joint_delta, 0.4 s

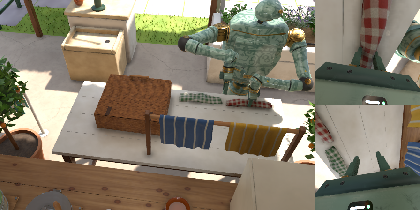R joints 108 48 -93 121 -130 103 131, 467 -186 255, 34 1 -94, 94 0 34, 50. L joints 68 18 -93 113 96 -109 41, 320 18 22, 0 -1 -100, -100 -1 0, 31. Torso joints 360. Base. Camera 1769 -405 1474, -67 -10 -73, -14 99 0

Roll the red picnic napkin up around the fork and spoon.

L496500492511493500514494 B500500500
